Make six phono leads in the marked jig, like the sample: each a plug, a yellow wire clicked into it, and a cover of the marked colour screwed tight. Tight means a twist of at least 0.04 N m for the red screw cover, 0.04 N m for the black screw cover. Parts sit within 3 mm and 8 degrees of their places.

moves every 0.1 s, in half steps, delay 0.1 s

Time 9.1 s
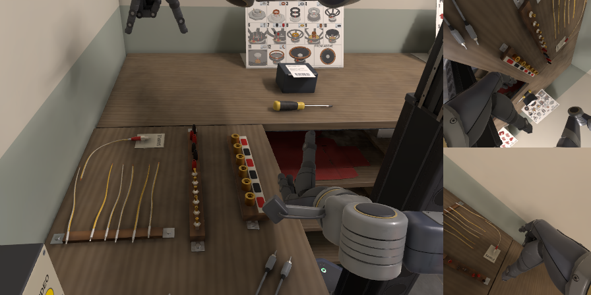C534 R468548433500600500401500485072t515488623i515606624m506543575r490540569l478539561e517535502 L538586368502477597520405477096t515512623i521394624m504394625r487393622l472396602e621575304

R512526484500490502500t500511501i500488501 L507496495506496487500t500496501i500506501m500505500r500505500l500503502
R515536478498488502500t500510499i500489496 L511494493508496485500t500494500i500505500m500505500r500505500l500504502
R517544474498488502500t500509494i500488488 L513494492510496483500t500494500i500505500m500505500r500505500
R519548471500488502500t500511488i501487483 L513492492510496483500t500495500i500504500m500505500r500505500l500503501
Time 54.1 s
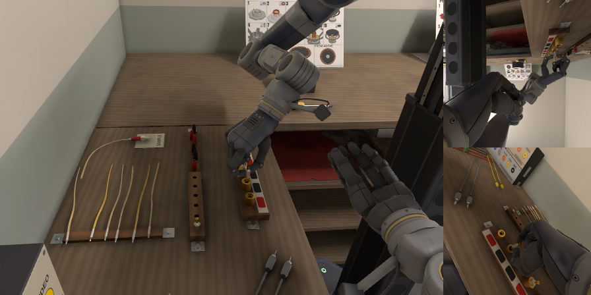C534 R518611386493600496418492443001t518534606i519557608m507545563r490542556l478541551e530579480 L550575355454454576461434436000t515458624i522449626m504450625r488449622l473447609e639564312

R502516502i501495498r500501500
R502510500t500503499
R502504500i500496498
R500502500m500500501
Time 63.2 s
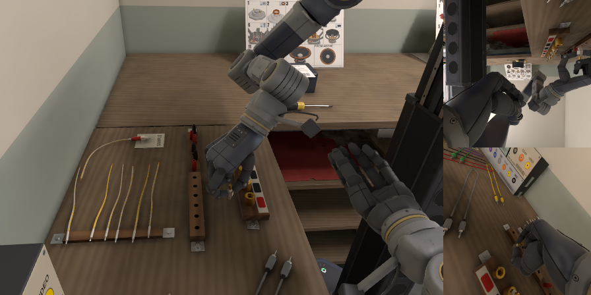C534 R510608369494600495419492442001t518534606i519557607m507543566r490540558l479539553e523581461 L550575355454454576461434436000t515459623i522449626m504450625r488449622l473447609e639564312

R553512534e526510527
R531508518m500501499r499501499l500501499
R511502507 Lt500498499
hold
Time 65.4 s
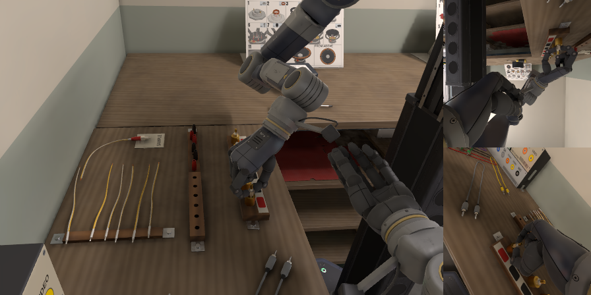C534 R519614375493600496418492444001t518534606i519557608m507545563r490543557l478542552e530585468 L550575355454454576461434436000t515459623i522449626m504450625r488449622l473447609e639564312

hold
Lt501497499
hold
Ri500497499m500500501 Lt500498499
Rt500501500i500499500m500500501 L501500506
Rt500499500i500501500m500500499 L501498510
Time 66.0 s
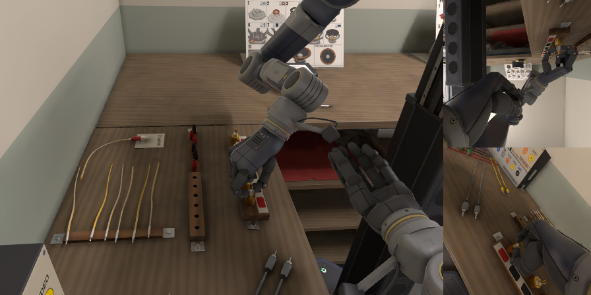C534 R519614375493600495418492444001t518535605i519557608m507545564r490543557l479541552e530585468 L550575355454454576461434436000t515458624i522449626m504450625r488449622l473447609e639564312

Rt500497500i500502500m500500499 L500498512
R502498502t500496502i500503500 L500498514
R502484502t500495502i500504500 L500498516
R500470500t500498500i499505500m500499505r500500503l500499503 L500500518
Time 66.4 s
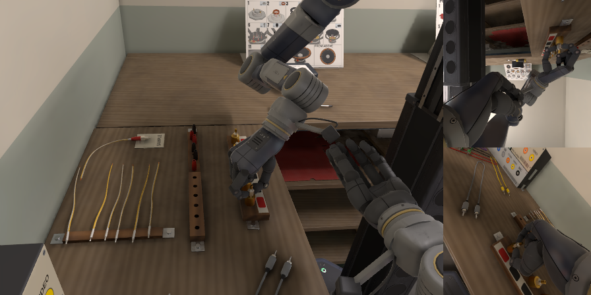C534 R519614375493600496418492444006t517531606i519560608m507545563r490543557l479541552e530585468 L550575358454453576461434436000t515459624i522449626m504450625r488449622l473447609e639564312

R494460499t500499499m500500506r500498506 L500500518
R483458496498500500500m500500506r500499504 L501498520
R461466491496506497500m499500505l500500502e480492486 L501498520
R440476485491510495500m499499505r500500502 L501498520t501497499
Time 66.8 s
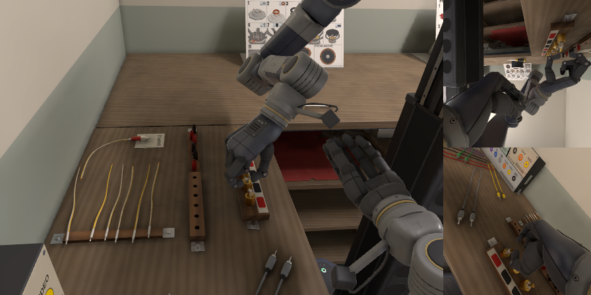C534 R516606374493600495417492444010t517529606i518564608m507545570r490542562l478540555e529585465 L550575362454453576461434436000t515459624i522449626m504450625r488449622l473447609e639564313

R425488481487516494500l500500502 L499500520
R417500480483522490500r500500502 L499500522
R413512479478524489500r500500502l500500502e498500496 L501498522t500498499
R413520479476526489500e498498496 L501498520
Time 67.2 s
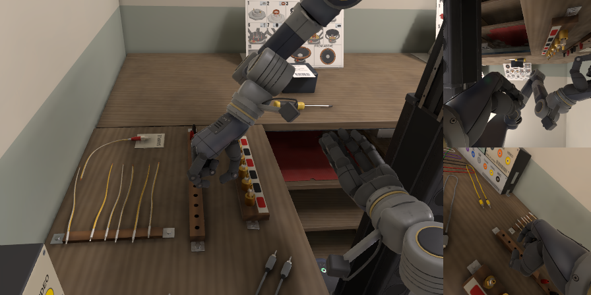C534 R499605369499599485410493457010t517529606i518565608m506543574r490542564l478540557e526584462 L549575366454453576461434436000t515458624i522449626m504450625r488449622l473447609e639565314

R415526480476526489500r500499501e501502490 L500498518
R421532482478526489500r500499501l501500501e502504488 L500498518
R430536485479526491500e502504486 L500500516t501497500
R438538486479524491500l501499501 L502500514
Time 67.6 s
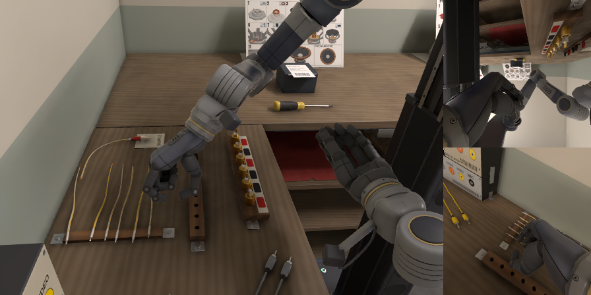C534 R481611364504595469403496476010t517529606i518565608m506543574r490541566l478540559e525584460 L549575370454453576461434436000t515459624i522449626m504450625r488449622l473447609e639566315

R450534488483520492500 L501500512t501497499
R463528491489514495500 L501498512
R479516497494508499500
hold
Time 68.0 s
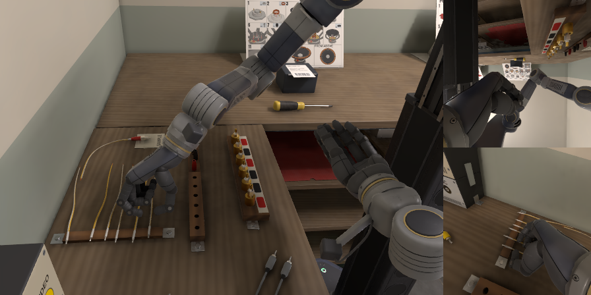C534 R470617360505591458401500489010t517529606i518565608m506543574r490540566l479539560e525584457 L548575372454453576461434436000t515458624i522449626m504450625r488449622l473447609e639566315

Lt500498499
L502500502
hold
hold
R521486505506492503500t500499501i500501500 Lt501497500
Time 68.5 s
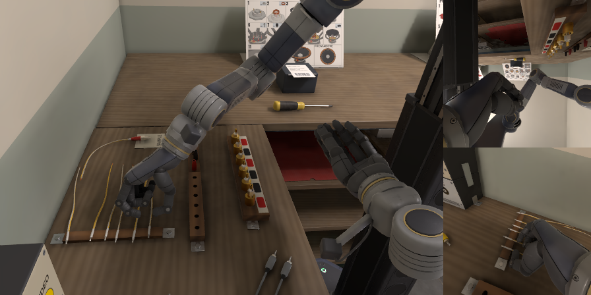C534 R470618360504591458401500490010t517529606i518565608m506543574r490540566l479539560e526584457 L548575372454454576461434436000t515459623i522449626m504450625r488449622l473447609e639566315

R542472511513484506500
R561464517515480510500t500499500e502500520
R573460519515478510500e505500522 Lt501497499
R583460522517476510500e508502519
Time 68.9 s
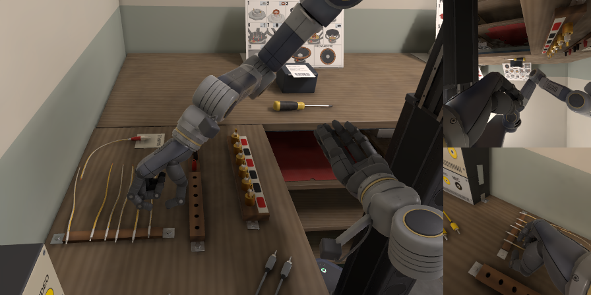C534 R478613363503594465402496480011t517528607i518566608m506544574r490540566l479539560e526584459 L548575372454454576461434436000t515459624i522449626m504450625r488449622l473447609e639566315

R592464525520476512500e510502517
R598478526522476511500e512504515 Lt500498499
R600490528521476509500e514506514
R594500526519476510500e514506514
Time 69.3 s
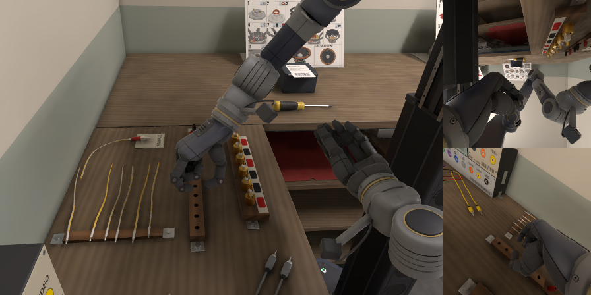C534 R497606368500598479408492462011t517528606i518566608m506544574r490540566l479539560e529585463 L548575372454454576461434436000t515459624i522449626m504450625r488449622l473447609e639566315

R586506523517476510500e511504511
R573510519517478508500e503500508
R556510515515482506500
R531506508509490505500 Lt501497499
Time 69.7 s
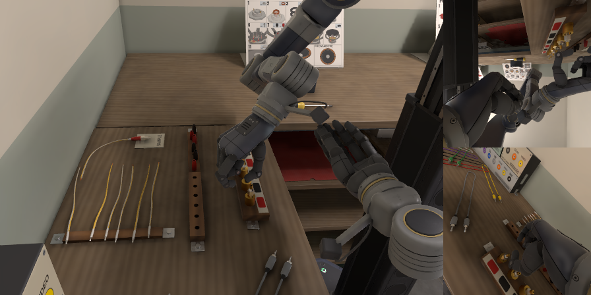C534 R515607374495600492416491446012t517528606i518566608m506544574r490540566l479539560e531586466 L548575372454454576461434436000t515459624i522449626m504450625r488449622l473447609e639566315

hold
hold
hold
R502502502
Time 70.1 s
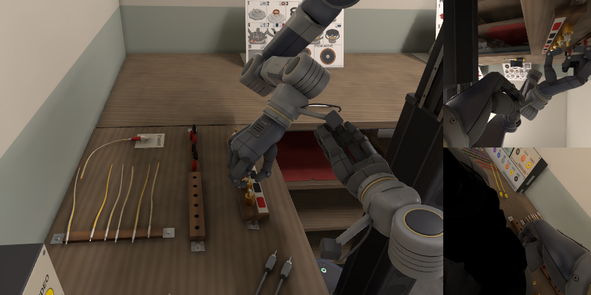C534 R519608375493600495419492442012t517528606i518566608m506544574r490540566l479539560e531586466 L548575372454454576461434436000t515459624i522449626m504450625r488449622l473447609e639566315

R502506504500500498500
R502516504
R502526502
R500528502
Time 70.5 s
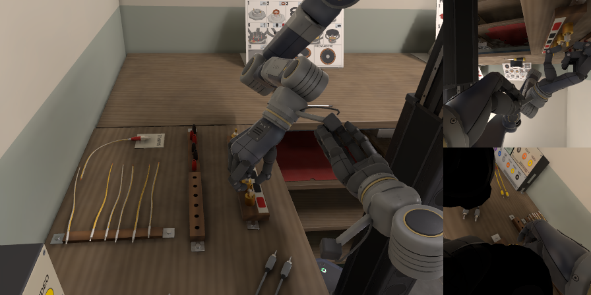C534 R519610375494600495419492442012t517528606i518566608m506544574r490540566l479539560e532586467 L548575372454454576461434436000t515459624i522449626m504450625r488449622l473447609e639566315

R502524502
R502516500
R500508500
Lt500498499
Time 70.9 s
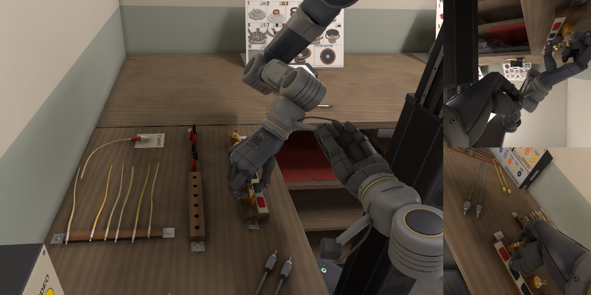C534 R519615375494600495419492442012t517528606i518566608m506544574r490540566l479539560e533586469 L548575372454454576461434436000t515459624i522449626m504450625r488449622l473447609e639566315

R502500502
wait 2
Rt500504500i500496500 Lt501497500
Rt500505500i500495500
Ri500495500
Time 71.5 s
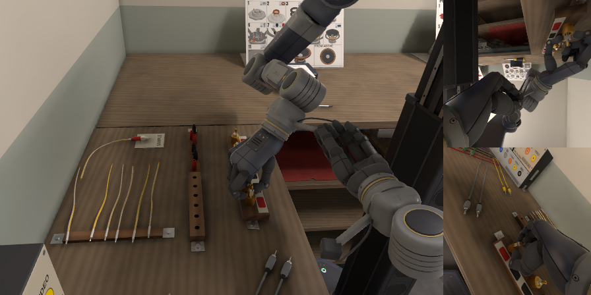C534 R519615375494600495419492442009t517530606i518564608m506544574r490540566l479539560e533586469 L548575372454454576461434436000t515459624i522449626m504450625r488449622l473447609e639566315

Ri501495500 Lt501497499
Rt500497500i501495500
Rt500499499i500497498
Rt500502498i500496497m500500499r500500498l500500498
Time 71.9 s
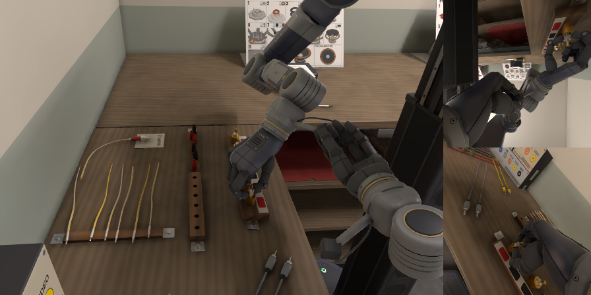C534 R519615375494600495419492442006t517531606i518560609m506544574r490540566l479539560e533586469 L548575372454454576461434436000t515458624i522449626m504450625r488449622l473447609e639566315

Rt501504498i501495497m500500497r500500497
Rt501504499r500500497l500500498 Lt500498499
Rt500504500i500496499m500500497r500500497l500501498
Rt500505499i501495499m500500497
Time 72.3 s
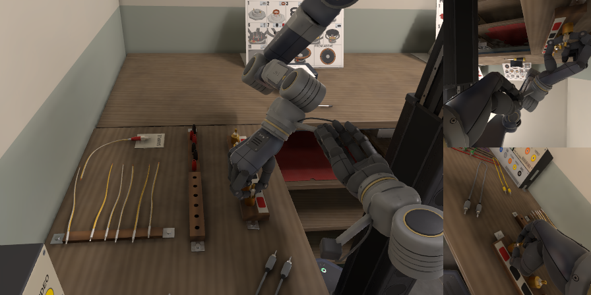C534 R519615375494600495419492442002t518534605i519557607m506543571r490540563l479539557e533586469 L548575372454454576461434436000t515459624i522449626m504450625r488449622l473447609e639566315

R500498500t500505498i501494498r500501498l500501498
R500496500500498500500t500506497i501493497m500500498r500501498
R502496500500490500500t500507497i501492496l500500498
R502496500500486502500t501508497i502491496m500501498r500501498 Lt501497499
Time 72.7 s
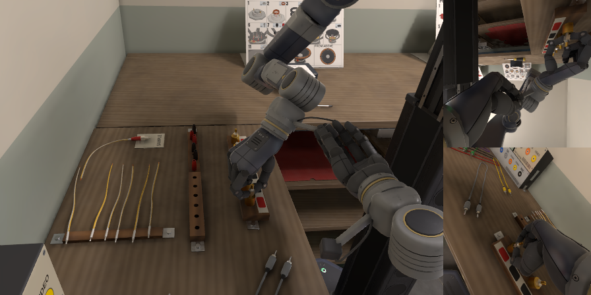C534 R519615375494600495420493441000t517535605i519557608m506544568r490541560l478540555e533586469 L548575372454454576461434436000t515459624i522449626m504450625r488449622l473447609e639566315

R502498502500506500500i502491495l500501498
R502498502500528500500t502509496i502490495m500501498
R504498500500516500500
R504500498500492500500t501510495i501490494r499500498
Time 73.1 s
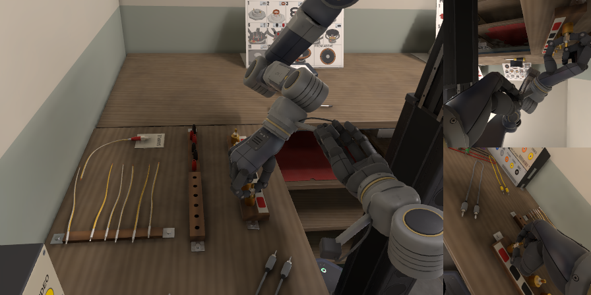C534 R519615375494600496416493446001t518535606i520556608m506545566r490542559l478541553e534587467 L548575372454454576461434436000t515459624i522449626m504450625r488449622l473447609e639566315

R500500500500488500500
R496500502t502511495i502489493m500500498r500501498l500500499
R499500504
hold
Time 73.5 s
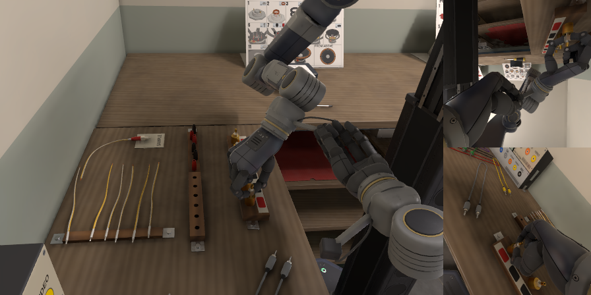C534 R519615375494600496419493442000t517535606i518556608m506545564r490543557l478541552e533586468 L548575372454454576461434436000t515459624i522449626m504450625r488449622l473447609e639566315

R504498503
R504498501
hold
hold
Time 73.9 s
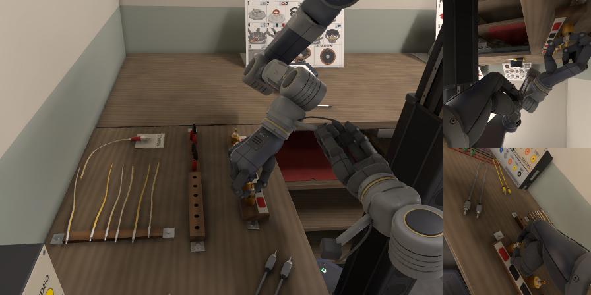C534 R519615375494600496419493442000t518535606i519556608m506545563r490543557l478541552e533586469 L548575372454454576461434436000t515459624i522449626m504450625r488449622l473447609e639566315

R500500500
hold
hold
Rt501509496i502491495l500501499
Rt500503499i500497499l500500499
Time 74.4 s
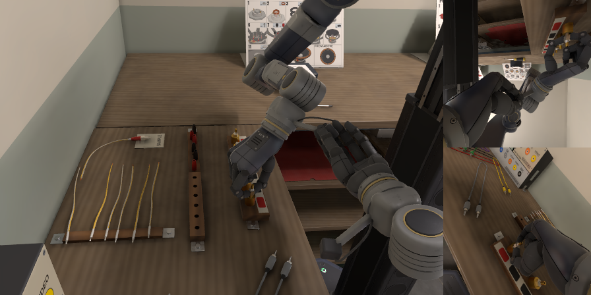C534 R519615375494600496419493442000t518535606i519556608m506545563r490543557l478541552e533586468 L548575372454454576461434436000t515459624i522449626m504450625r488449622l473447609e639566315

Rt500499500i500501500l500500501
Rt500498500i499502499l500499501
Rt500496501i500502499
Rt500495501i499503499
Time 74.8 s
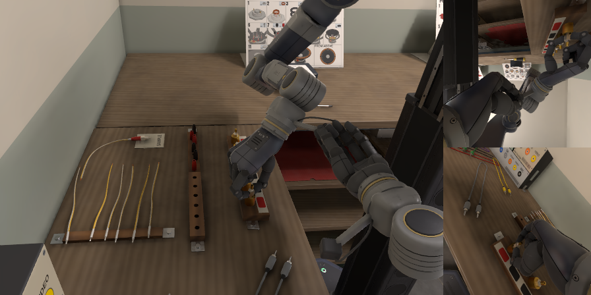C534 R519615375494600496419493442003t517533606i518558608m506545563r490543556l478541552e533586468 L548575372454454576461434436000t515459624i522449626m504450625r488449622l473447609e639566315

Rt500493501i499508500m500499505r500498503l501500502
Rt500498500i499506500m500500506r500497504l502498503
Rm500500506r500498507l501499505
Rm500500506
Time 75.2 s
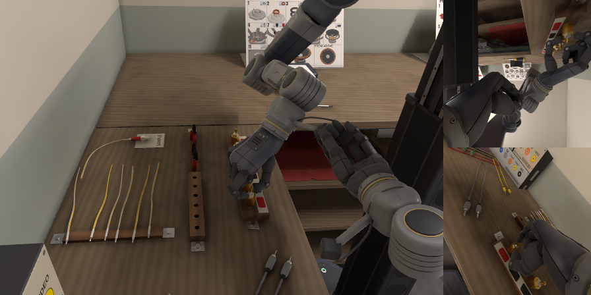C534 R519615375494600496419493442013t517527607i517565608m506544567r490541559l478540554e533586468 L548575372454454576461434436000t515459624i522449626m504450625r488449622l473447609e639566315

R502496502r500500504l500500503
R502484502e492496497
R502472502m500500502r500500502l500500502
R500468502
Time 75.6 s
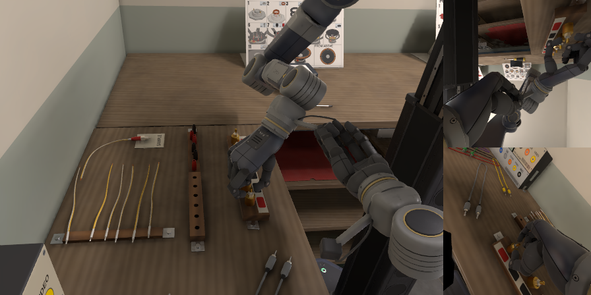C534 R519613375494600495419493442011t517528607i517566608m506544573r490540565l478539558e532586468 L548575372454454576461434436000t515459624i522449626m504450625r488449622l473447609e639566315

R502470500
R502482500
R502494502
hold
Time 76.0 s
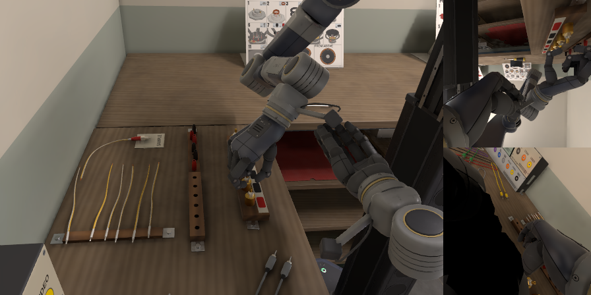C534 R519608375494600496419493442011t517528607i517566608m506544574r490540566l478540559e531586466 L548575372454454576461434436000t515459624i522449626m504450625r488449622l473447609e639566315

hold
hold
R486498498496506499500t500502500i500499500
R469494492491510495500t500504498i500496498m500500499r500500499l501500499
R456492489487514494500t500503500i500497500m501500500r499500500l501499500
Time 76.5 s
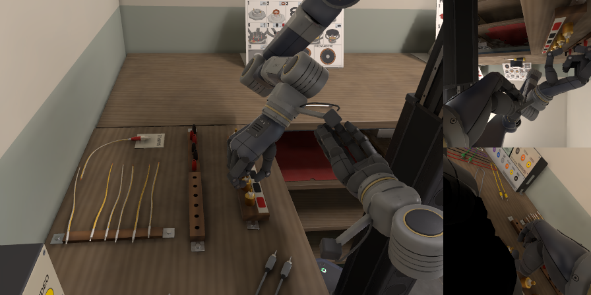C534 R518607375494600495418492443011t517529607i517566608m506544574r490540566l478540559e532586466 L548575372454454576461434436000t515459624i522449626m504450625r488449622l473447609e639566315

R448492488487516494500t500502499i500497499m500500499
R440494485487516494500t501506498i501494498m500500497r500500498l500500498e489496491
R433494482487518494500t500501500i500499500m500500501r501500500l500501500e482494488
R429496483485518494500t500502499i500496499m499500500r500500499l500500499e484494488
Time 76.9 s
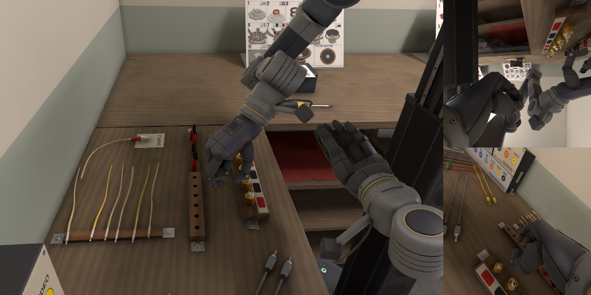C534 R506606371499599486412492454004t518533605i518561607m506544573r490540565l479539559e531586465 L548575372454454576461434436000t515459624i522449626m504450625r488449622l473447609e639566315

R427498483485518492500t500498502i500501502m500500502r500500501l500500501e484492488 Lt500498499
R427506483485518492500t500502499i500497499m500501500e484492488
R429514483485518494500t500499501i500501501m500500501e486494488
R433522482485518494500e490498487
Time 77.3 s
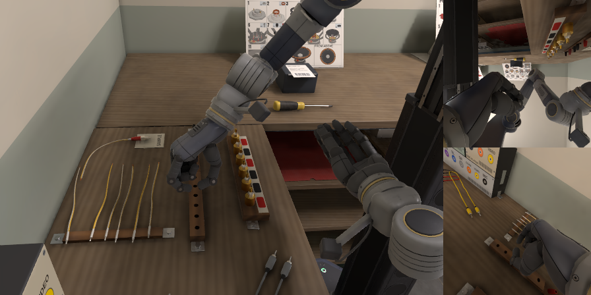C534 R492606367502597477406494465002t518534606i518560607m506543573r490540565l478539559e527584462 L548575372454454576461434436000t515459623i522449626m504450625r488449622l473447609e639566315

R440528485485518494500e494498487
R448532488487518494500 Lt501497500
R456534489487516494500
R465530492487514494500
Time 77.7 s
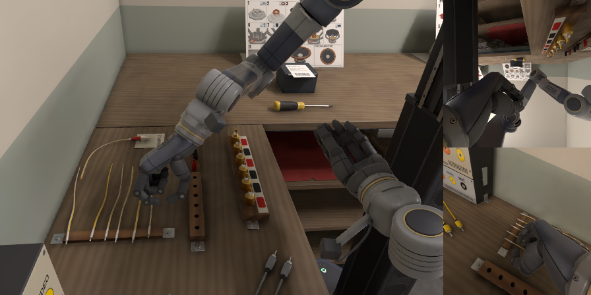C534 R476612362504594465402497481003t518534606i518560608m506543574r490540566l478539559e525584458 L548575372454454576461434436000t514459623i522449626m504450625r488449622l473447609e639566315

R475524495489514495500
R488514498
hold
hold
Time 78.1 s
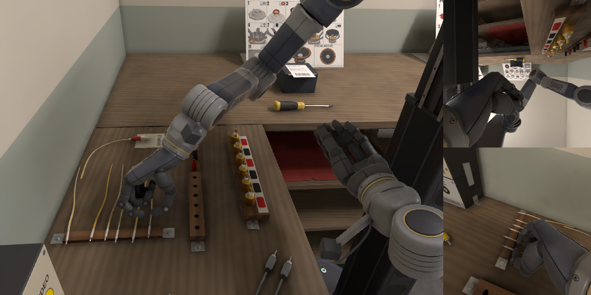C534 R470618360504591458401500490003t518534606i518560608m506543574r490540566l478539559e526585456 L548575372454454576461434436000t515459624i522449626m504450625r488449622l473447609e639566315

R502498502
hold
hold
R503510496
R504522487
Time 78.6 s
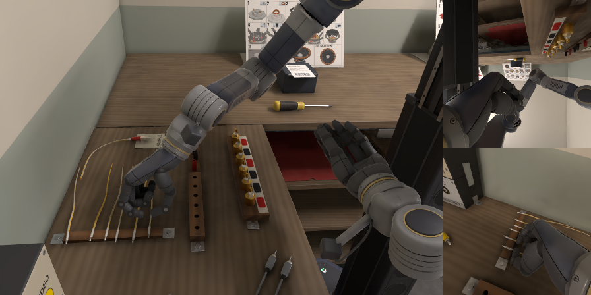C534 R470618360504591458401500490003t518534606i518560608m506543574r490540566l478539559e526585456 L548575372454454576461434436000t515459624i522449626m504450625r488449622l473447609e639566315

R504522487
R505516489498502500500
R503512494
R502506498500500500500
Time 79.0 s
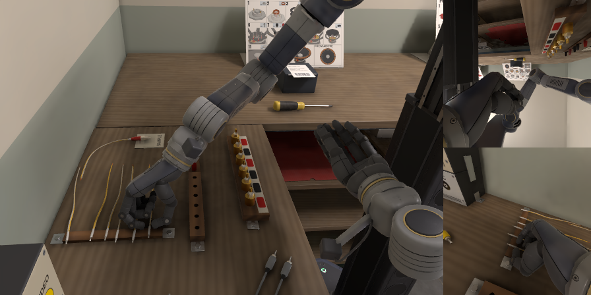C534 R471623357504590458400500490003t518534606i518560608m506543574r490540566l478539559e527585454 L548575372454454576461434436000t515459624i522449626m504450625r488449622l473447609e639566315

hold
hold
Rt500504500i500496500
Lt500498499
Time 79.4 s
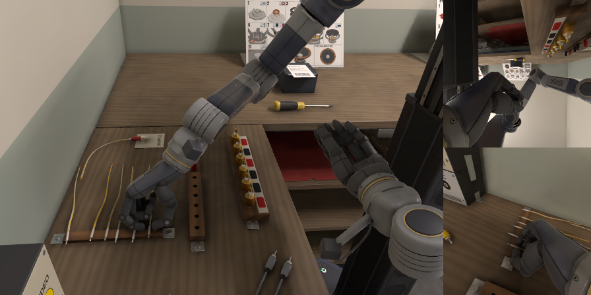C534 R471623357504591458400500490003t518534606i518560607m506543574r490540566l478539559e527585454 L548575372454454576461434436000t515459624i522449626m504450625r488449622l473447609e639566315

Ri500495500
Rt499502500i500496500
Ri500496500
Rt500502500i501496500
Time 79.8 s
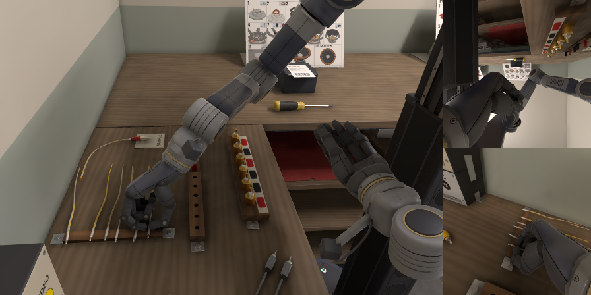C534 R471623357504591458400500490000t518538606i519555608m506543574r490540566l478539559e527585454 L548575372454454576461434436000t514459624i522449626m504450625r488449622l473447609e639566315

R502502502t500503501i501496500
Rt500500501i500498500
Rt500502499i500498499
Rt500504498i501495497m500500497r500500497l501500498
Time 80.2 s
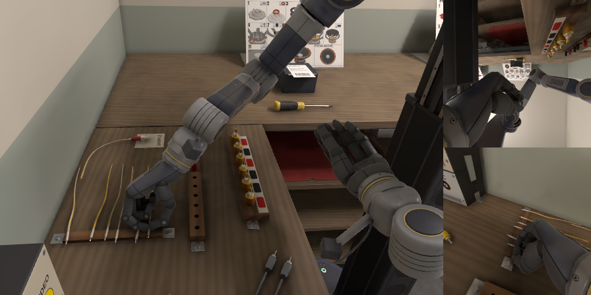C534 R471623357504590458400500490000t518539606i519553608m506543574r490540566l478539559e527585454 L549575372454454576461434436000t514459624i522449626m504450625r488449622l473447609e639566315

hold
Rt500505498m500500497r500500497l501500497
Rm500500497r500500497 Lt501497499
Rm500500497r500500497l500500498
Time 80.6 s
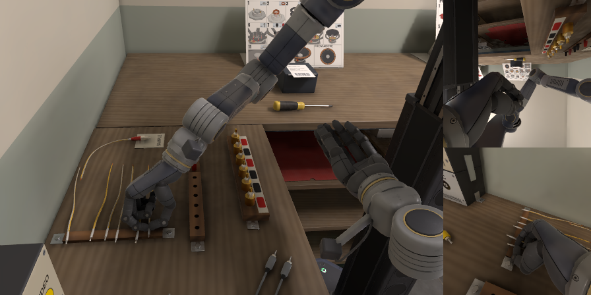C534 R471623357504591458400500490000t518539606i520553608m506543571r490540562l479539556e526585454 L548575372454454576461434436000t514459624i522449626m504450625r488449622l473447609e639566315

Rm500500497r500500497l500500498
R502496502
R502486502m500500497r500501497l500501498
R504474500499494506500t500504498m500500497l500501498
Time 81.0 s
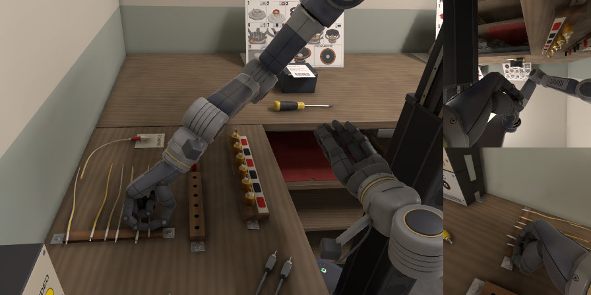C534 R471622357504591458400500490000t518539606i520553608m506543567r490540559l479540554e526585454 L548575372454454576461434436000t515459624i522449626m504450625r488449622l473447609e639566315

R506468499498486512500t500502499i500497498m500501498e498496516
R506462501501474522500m500501500r499502501l500501500e495492527
R506456501506462533500m500500502r499501502l500500501e492490533
R506450503509456541500l500500502e491486539
